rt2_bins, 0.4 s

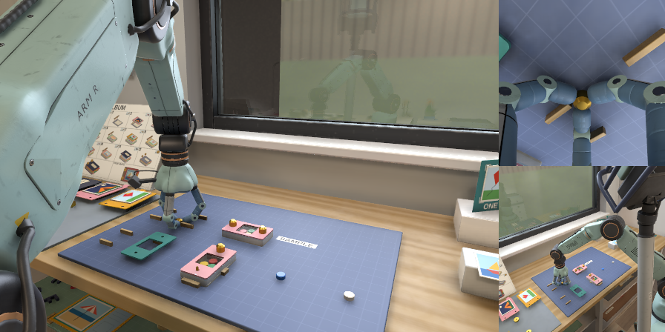R 395 402 7, 0 0 -100, 83 57 0, 14, tips 0 -14 133, 13 7 133, -13 8 133. Base. Camera 6 -218 338, 69 68 -26, 70 -71 0

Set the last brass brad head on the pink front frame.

0 127 124 139 128 128 128 255 128 130 127 126 127 126 130 127 126 128 128 128
